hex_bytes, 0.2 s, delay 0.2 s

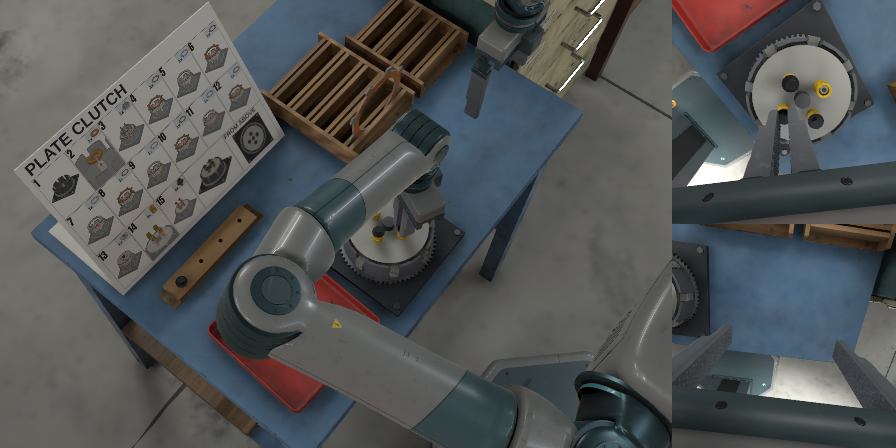R 271 1161 836, 0 100 0, 63 0 77, 128. L 116 1247 614, 0 100 0, -43 0 90, 11. Camera 2140, 0 90 44, 100 0 0

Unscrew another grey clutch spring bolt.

8008008008008008000008018047FD803800860EF7
